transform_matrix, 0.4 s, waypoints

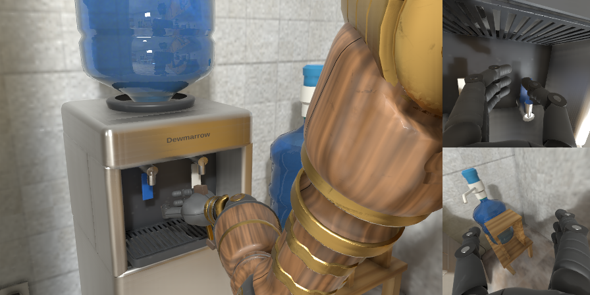R 747 -192 993, 96 0 -27, -3 -99 -12, 126, tips 0 -75 145, 23 74 147, 0 74 147, -23 74 147. L 709 503 764, 66 71 -24, -73 68 0, 18, tips 0 18 145, 23 -17 146, 0 -17 146, -23 -18 147. Camera -162 363 1160, 96 2 -27, 3 -100 0
right matrix: 0.271 -0.033 0.962 0.747 -0.120 -0.993 0.000 -0.192 0.955 -0.116 -0.273 0.993; gripper: 0.126; thumb: 0.000 -0.075 0.145; index: 0.023 0.074 0.147; middle: 0.000 0.074 0.147; ring: -0.023 0.074 0.147
left matrix: -0.166 -0.731 0.662 0.709 -0.177 0.683 0.709 0.503 -0.970 0.000 -0.242 0.764; gripper: 0.018; thumb: 0.000 0.018 0.145; index: 0.023 -0.017 0.146; middle: 0.000 -0.017 0.146; ring: -0.023 -0.018 0.147

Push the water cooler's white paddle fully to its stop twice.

right matrix: 0.270 -0.033 0.962 0.747 -0.121 -0.993 0.000 -0.192 0.955 -0.116 -0.272 0.993
left matrix: -0.166 -0.731 0.662 0.752 -0.176 0.682 0.709 0.447 -0.970 0.001 -0.242 0.764; thumb: 0.000 0.019 0.145; index: 0.023 -0.016 0.146; middle: 0.000 -0.016 0.146
